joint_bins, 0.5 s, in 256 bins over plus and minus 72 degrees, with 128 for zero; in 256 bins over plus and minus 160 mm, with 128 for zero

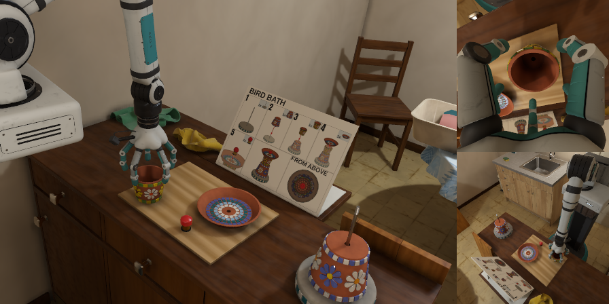R joints -19 55 116 0 8 -6, 451 135 910, 0 0 -100, 91 42 0, 125, tips 0 -71 147, 67 -22 147, 42 58 147, -41 56 147, -66 -21 146. Torso joints 920. Base. Camera -113 -769 1591, 61 62 -50, 74 -66 8

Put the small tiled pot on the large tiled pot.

128 136 123 127 125 129 180 128 131 128 123 130 128 125 124 128 132 123 128 135 131 128 128 128 128 128
